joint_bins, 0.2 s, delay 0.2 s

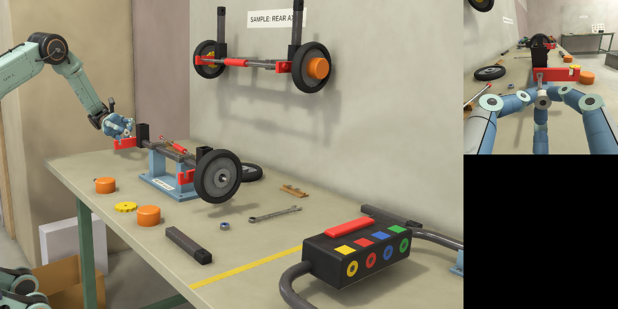R joints -21 44 92 -73 103 -88, 472 -49 111, 0 -100 -4, -84 2 -54, 15, tips 0 -13 146, 15 8 146, -13 8 146. Torso joints 157. Base. Camera -109 -1444 422, 58 77 -25, 80 -60 2

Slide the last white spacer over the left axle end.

128 128 128 127 128 128 0 128 128 128 128 128 128 128 128 128 128 128 128 128
